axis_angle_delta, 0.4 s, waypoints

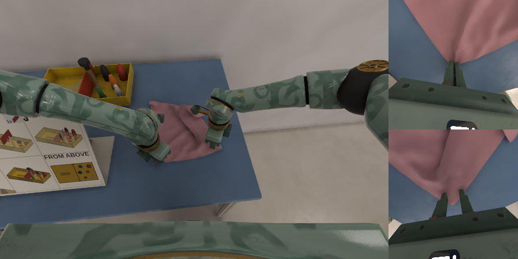R 426 -75 18, -1 0 -100, 94 -33 -1, 28. L 357 130 21, 1 0 -100, -52 -85 0, 2. Base. Head 0 57. Camera 110 0 593, 54 0 -84, 0 -100 0

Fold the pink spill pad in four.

right position: 0.0 0.0 -0.4
left position: 0.0 0.0 0.0; gripper: 0.2
base: 0.0 0.0 0.0
